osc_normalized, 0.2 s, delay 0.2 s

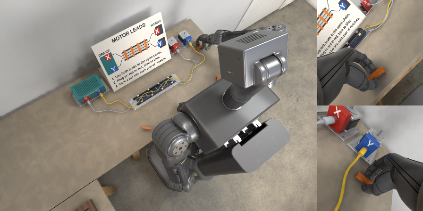R 490 -409 22, 0 0 -100, 100 2 0, 19, tips 12 23 105, 20 54 106, 5 54 106, -8 33 55, -18 32 50. L 196 -50 20, 0 0 -100, -99 15 0, 24, tips 13 -21 105, 20 -58 105, 6 -58 105, -9 -34 56, -18 -33 50. Base. Camera 11 350 1133, 25 -25 -94, -58 -81 6

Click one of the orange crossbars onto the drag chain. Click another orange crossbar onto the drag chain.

[0.001, 0.000, 0.004, 0.000, 0.000, 0.000, 1.00, 0.000, 0.020, -0.006, 0.000, -0.028, -0.005, 0.000, -0.022, -0.006, 0.000, 0.000, 0.000, 0.000, 0.000, 0.000, 0.000, 0.000, 0.000, 0.000, 0.000, 0.000, 0.68, 0.000, -0.014, 0.000, 0.000, 0.015, 0.000, 0.000, 0.015, 0.000, 0.000, 0.000, 0.000, 0.000, 0.000, 0.000, 0.000, 0.000, 0.000]
